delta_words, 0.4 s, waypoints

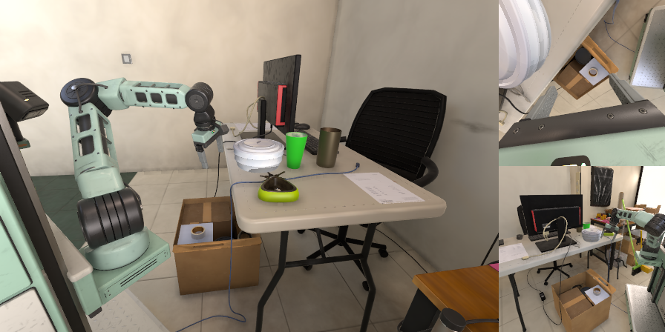R -127 283 764, 11 96 25, -42 27 -87, 98. Camera 1082, 1 38 92, 100 -2 0

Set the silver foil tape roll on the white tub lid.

R left 56 down 126 away 59 tipnear 8 ccw 2 tipleft 1
